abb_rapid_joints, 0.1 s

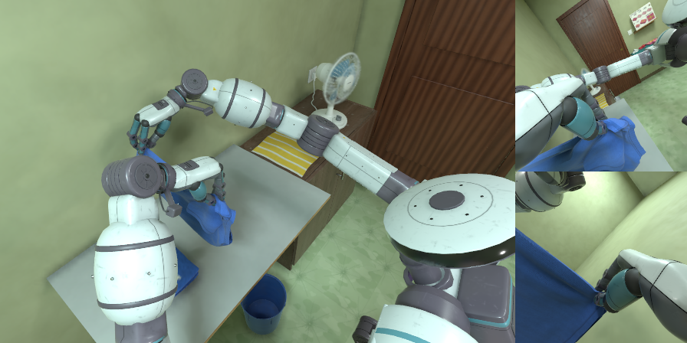R joints 133 16 -66 50 -56 60 125, 963 98 383, 25 50 -83, 8 84 53, 0, tips 22 45 153, 30 64 155, 6 60 154. L joints 122 44 -45 95 128 -90 -30, 647 131 383, -8 -28 -96, 9 95 -28, 0, tips 20 -45 154, 29 -63 155, 6 -63 154. Torso joints 287. Camera 267 518 970, 40 -61 -69, -84 -54 0
T_ROB_R: MoveAbsJ [132.9,15.6,-65.8,50.0,-56.1,60.1,125.3], vmax, fine, tool0;
T_ROB_R: g_MoveTo 0.0;
T_ROB_R: Set_thumb [21.8,44.9,153.4];
T_ROB_R: Set_index [30.2,63.8,155.2];
T_ROB_R: Set_middle [6.1,59.5,154.2];
T_ROB_L: MoveAbsJ [122.0,44.4,-45.2,95.2,127.8,-90.2,-30.2], vmax, fine, tool0;
T_ROB_L: g_MoveTo 0.0;
T_ROB_L: Set_thumb [19.9,-44.8,154.0];
T_ROB_L: Set_index [28.8,-63.0,155.0];
T_ROB_L: Set_middle [6.4,-63.0,153.9];
Set_torso [286.5];

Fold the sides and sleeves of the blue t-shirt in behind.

T_ROB_R: MoveAbsJ [132.0,16.0,-66.0,50.7,-56.2,59.9,125.1], vmax, fine, tool0;
T_ROB_R: Set_thumb [25.5,77.7,139.6];
T_ROB_R: Set_index [28.3,39.9,144.1];
T_ROB_R: Set_middle [6.9,50.3,148.8];
T_ROB_L: MoveAbsJ [121.6,43.7,-46.2,94.3,128.5,-92.1,-29.4], vmax, fine, tool0;
T_ROB_L: Set_thumb [25.8,-80.1,138.5];
T_ROB_L: Set_index [28.7,-39.2,144.1];
T_ROB_L: Set_middle [7.0,-53.8,148.5];
